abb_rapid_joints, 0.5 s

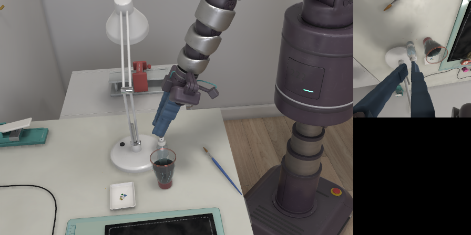R joints 22 16 -11 27 18 0 24, 601 -210 134, 35 -27 -90, 68 73 4, 14. Torso joints 265. Camera 1233 451 863, -59 -54 -60, -66 75 -4
MoveAbsJ [22.0,16.4,-11.3,27.0,17.6,-0.2,23.9], vmax, fine, tool0;
g_MoveTo 13.9;
Set_torso [264.8];

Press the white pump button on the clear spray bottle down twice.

MoveAbsJ [21.7,15.6,-11.3,27.1,17.3,0.4,24.2], vmax, fine, tool0;
